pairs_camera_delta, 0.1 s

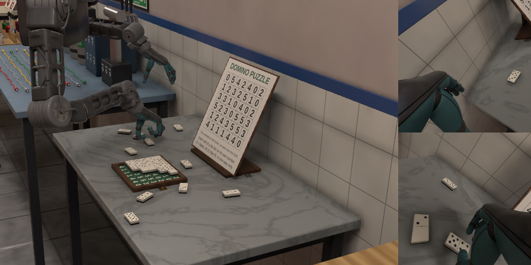R -182 27 2094, -2 95 33, 90 -12 41, 19, tips 16 23 107, 17 71 107, 7 43 74, -10 40 66. L -170 -217 2372, -2 94 34, -100 -4 5, 96, tips 15 12 123, 21 -106 124, 4 -106 125, -13 -107 122. Camera 755, 2 -94 -34

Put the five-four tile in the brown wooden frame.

R: position x=+0 y=+1 z=+2 rotation rx=+0.1 ry=+0.2 rz=+0.1 grip=+1 thumb thumb_x=+0 thumb_y=+0 thumb_z=+0 index index_x=-1 index_y=+1 index_z=+0 middle middle_x=+0 middle_y=+0 middle_z=+0 ring ring_x=+0 ring_y=+0 ring_z=+0 | L: position x=+0 y=+0 z=+0
